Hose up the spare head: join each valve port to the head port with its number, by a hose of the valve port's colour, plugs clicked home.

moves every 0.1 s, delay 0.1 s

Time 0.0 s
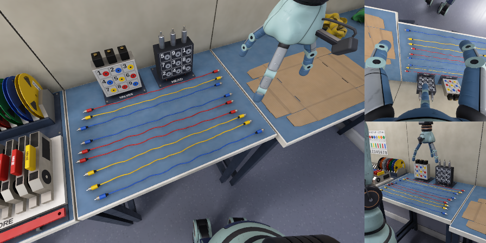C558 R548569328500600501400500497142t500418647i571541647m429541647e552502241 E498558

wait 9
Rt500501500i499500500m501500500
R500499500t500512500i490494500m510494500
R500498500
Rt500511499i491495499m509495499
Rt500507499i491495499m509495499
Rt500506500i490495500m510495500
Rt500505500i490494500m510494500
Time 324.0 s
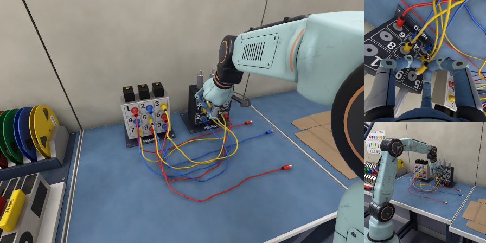C538 R524588383486589543414510451009t500484634i509507631m495508631e544515271 E482538

R499500509503494497500
R498500509
R498500506501498500500
R498501505500499500500
R498500505i495495496m503493496
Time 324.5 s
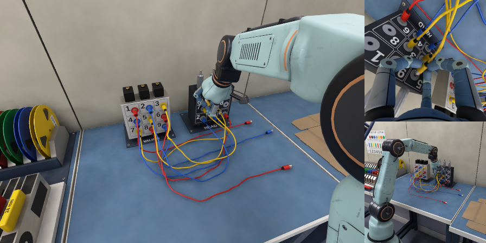C538 R523588387485588544417514446009t500484634i509507632m495508631e543517274 E482538

R498498504502501501500t500510494i493494495m504492495
R498496502503502503500t500511494i492493494m505492495
R498494501504503503500t500511493i491493493m505491494
R498494501505504504500
R497495501506504505500
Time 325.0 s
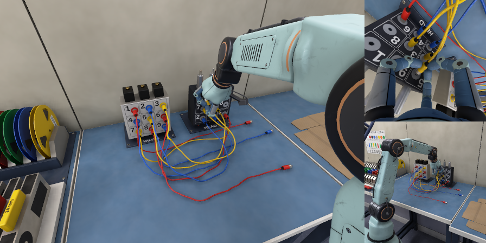C538 R522587387484586549415513449009t500485634i510507631m496509631e543516272 E482538

R497494501506504505500
R498494501506504505500
R498493501507504505500
R497494501507505505500
R498496501506505505500
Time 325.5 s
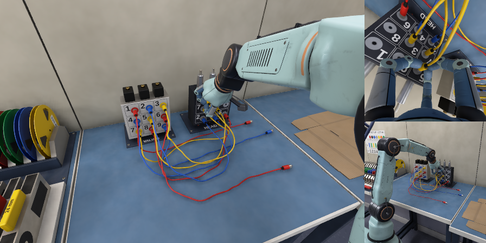C538 R522585386480577560410509458009t500485634i510507631m497509631e544513265 E482538

R499497502504503504500
hold
R499499502501500500500
hold
hold
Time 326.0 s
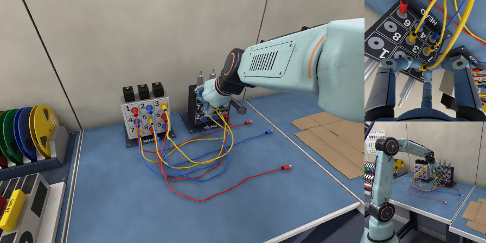C538 R522584386479574564408508461008t500485634i509507631m497509630e545513264 E482538

R498499502t500513491i489492492m507489492
R497499502t500520485i481488483m515485483
Rt500525480i476484475m520482475
R496499502t500525479m520482474
Rm520482475
hold
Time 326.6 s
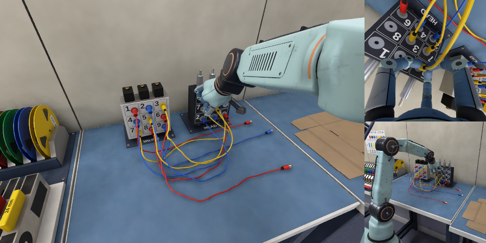C538 R521584386480574564408508462007t500485634i509506630m497508630e544513264 E482538

hold
R496500502501499500500
R496500502502499501500
R495500505
R494500509
R493499511
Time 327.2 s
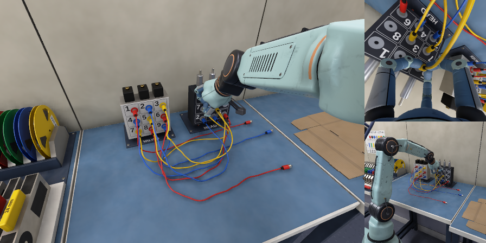C538 R521584387479573565408508462007t500485634i509506630m498508629e544513265 E482538

R492499513
R491499514
R491500514
R491500514
hold
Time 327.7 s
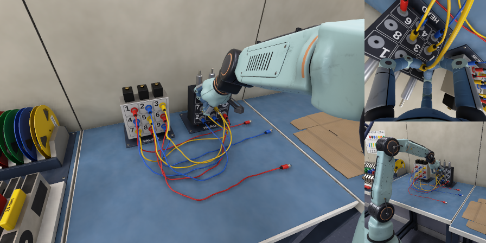C538 R520584389479573565408507462007t500484633i511504629m499507628e543514267 E482538

hold
R493500507
R495500502
R496500500
R496500500
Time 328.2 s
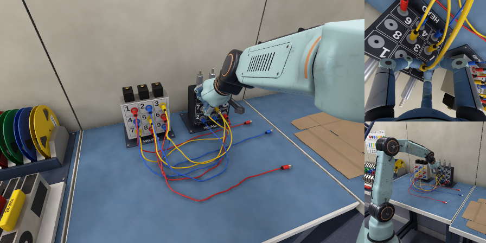C538 R521584388479573565408508462007t500484633i510504629m499507629e544513264 E482538

hold
hold
Rt500514491i486493490m510491490
Rt500500499i499499500m501500500
Rt500498500i501501500m499501500
Rt500497500i503502500m497502500
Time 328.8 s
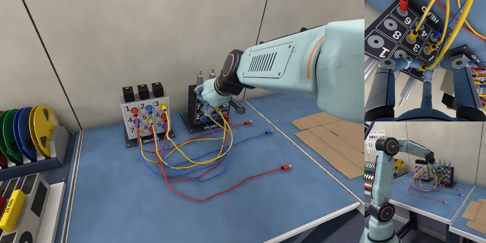C538 R521584387479573565408508462008t500482634i510504630m499507629e544513264 E482538

Rt500494499i507504500m488505501
Ri508506502m487505502
Rt500496498m488502502
Rt500502499i502502502m491502503
R500499500m491501503
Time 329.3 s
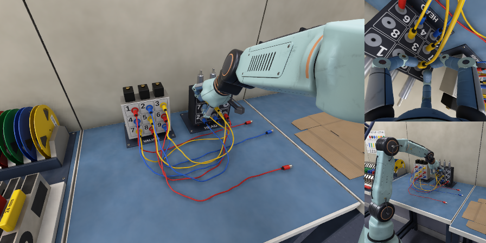C538 R520584387478573565408508461026t500475633i519510632m489511630e544513264 E482538

Ri499500501m490501504
R500499500m490501504
R501497499499500499500t500501500m489500504
R503493493497501499500m489500504
R506487484495502499500m490499503
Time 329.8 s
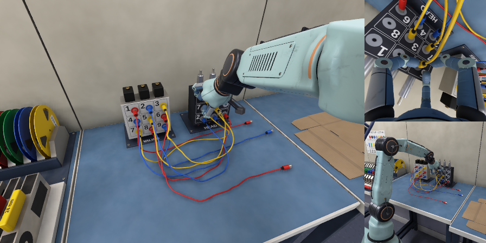C538 R521583386479574564409508460028t500478632i519511633m481511633e545512262 E482538

R514486476492506499500m500499500
R524491472489514501500m505500499
R530497473488521504500m506500498
R533501475489526505500
R534505477489527504500
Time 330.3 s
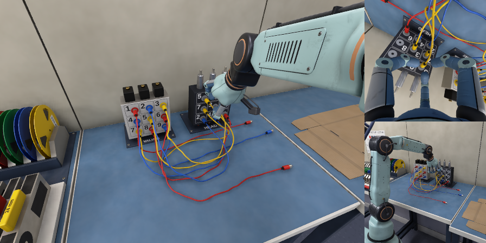C538 R530579374488582556402501478028t500479632i518511633m480511634e546510254 E482538

R534507477488527505500
R535509477489527505500
R535513477489528505500
R535517477488528505500
R535521478488527505500
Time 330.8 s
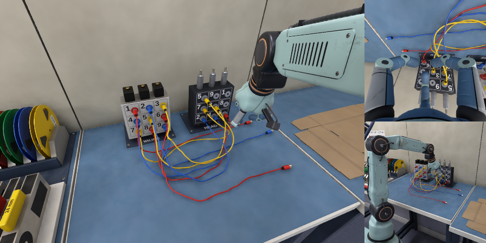C538 R550583361504592540405491530027t500479632i518511633m481511633e545510250 E482538

R535525478489527505500
R535528477489527505500
R535530477489527504500
R534531478489527504500
R531532480490524505500
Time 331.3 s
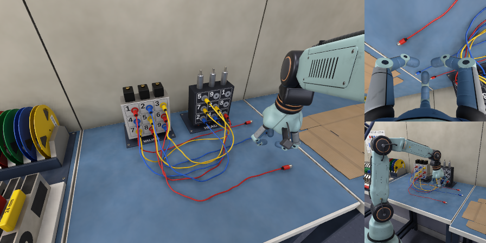C538 R570597347509598516434493575027t500479632i518511633m481511633e545511256 E482538

R526533484492520504500
R518530489494513502500
R508524495497506500500
R501516499
hold
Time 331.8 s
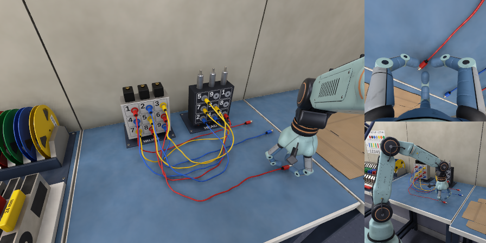C538 R581614339505600501461501592027t500479632i518511633m481511633e549513266 E482538

hold
R500500500
hold
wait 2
R492489505503493499500t500504500i496498500m504498500
R484478510505485497500
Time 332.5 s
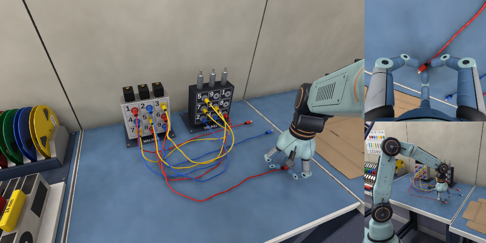C538 R581616339505600501461501592027t500479632i518511633m481511633e549513266 E482538

R477469512507480495500t500501500i499499500m501499500
R473464515509476494500t500505497i492496495m507496495
R471461517510474493500t500499500i499499500m501499500
R471461517510474493500t500505497i492495495m508495495
R471465517510474494500t500509494i488493491m513493491
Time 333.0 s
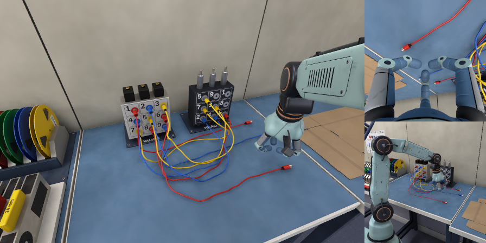C538 R567596348512597521425495566015t500483631i512507631m487507631e545510252 E482538

R471469517510473494500t500500502i503502502m498501502
R472474517510473494500
R472478517510474494500
R472483518510474494500
R472488518510474494500t500499500
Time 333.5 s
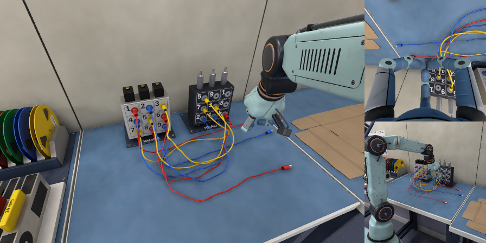C538 R551581358508590544402498520016t500484633i514508632m486508632e545509245 E482538

R471493518510473494500
R472497517510473494500
R472500517510473494500
R472502518510474494500
R473504519509475494500
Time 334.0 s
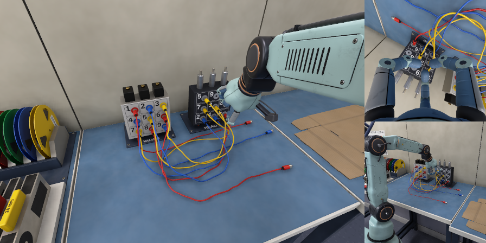C538 R536578368494581558404511475018t500483633i515509633m485508633e546509246 E482538

R475505519508478495500
R482507518506485497500
R489509516503493499500
R493510515
R495510514
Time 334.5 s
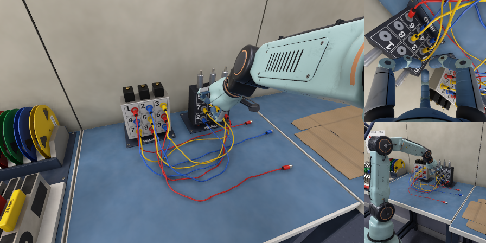C538 R525581378480575563418523447018t500483633i515509633m485508633e546511255 E482538

R497509510
R498506506
R499503503
hold
hold
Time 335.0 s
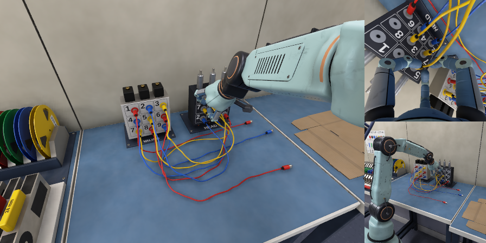C538 R523585383480574564418523447018t500484632i515509633m485508633e545512260 E482538

R499500501500499500500t500504501i496497500m504498500
hold
R499500501500500500500t500504501i495497500m505498500
Rt500499500i495497499m500500499
Ri495497499
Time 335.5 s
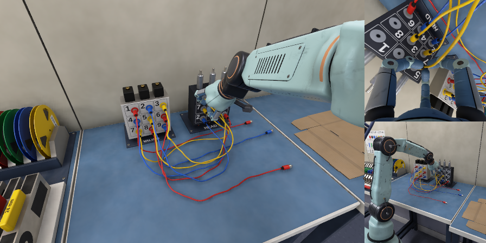C538 R523585383479574564418523447012t500487632i512506633m487508634e545512260 E482538

Ri494497499
R500500501t500499501
Rt500499501i495497499
Ri495497499
Ri495497499
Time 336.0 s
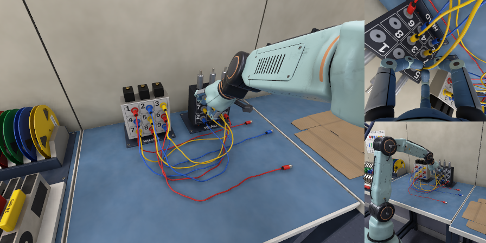C538 R523585383479574564418523447009t500486631i507504633m487508632e545512260 E482538

Rt500499501i495497499
Ri495497499
Rt500504499i494496495m506496497
Rt500513492i484491484m517490487
Rt500520484i477487471m525485475
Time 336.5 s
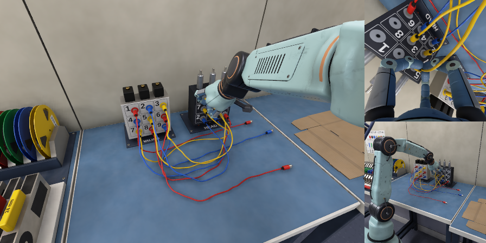C538 R523585383479574564418523447002t500487632i501501632m489507631e545512260 E482538

R500500500t500519485i477488472m524486476
Rt500515489i481490479m519489483
Rt500502503i502502503m502499503
Rt500503502
hold
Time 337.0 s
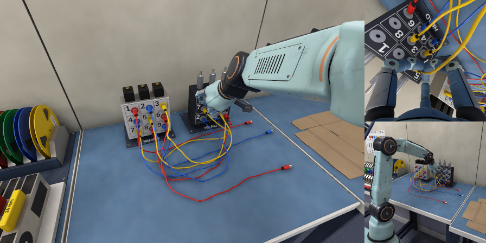C538 R523585383479574564419523447000t500490632i502501632m492506632e545512260 E482538

R499500503t500506499m504496500
R497500507t500507499m505496499
R496501510t500505499
R495501514t500509493i488492488m513490488
R494501517t500516486i479485475m522483475
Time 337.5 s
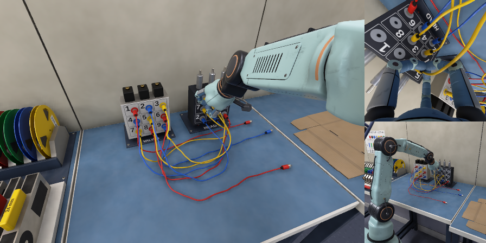C538 R523585384479574563418523447000t500495633i504505634m493508635e544512262 E482538

R493501519t500521481i473481465m527480465
R492502520m527480467
Ri474481467m527480468
R496507511
R504501489
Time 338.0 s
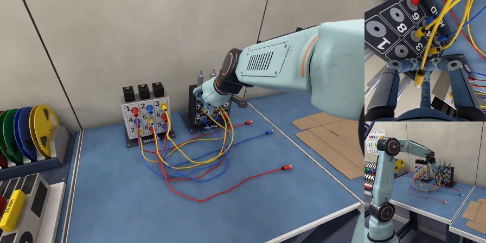C538 R521585388479574563419523446000t500495632i504503633m495505632e545513265 E482538

R505499485t500521480i473484467
R503500492
hold
hold
Rt500520481i474485468m524484469
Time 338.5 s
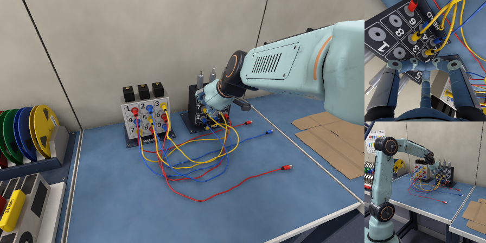C538 R522585385479574564419523447000t500495632i504503633m495505633e545512262 E482538

Rt500517483i476487472m522485473
Rt500507490i486493484m512490484
Rt500491499i504504496m495500496
Rt500482502i515511500m484506500
Rt500483503i516511502m484506502
